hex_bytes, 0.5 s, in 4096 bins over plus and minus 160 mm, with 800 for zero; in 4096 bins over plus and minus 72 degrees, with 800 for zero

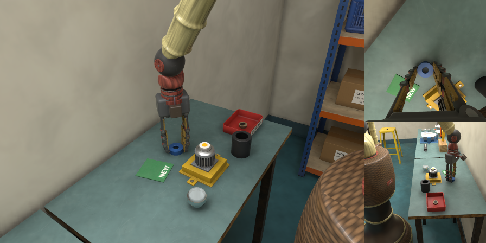R -44 541 717, 0 100 0, 97 0 23, 45. Camera 567, -2 54 84, 100 4 0

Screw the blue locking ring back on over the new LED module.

7CF829493800800800BA9
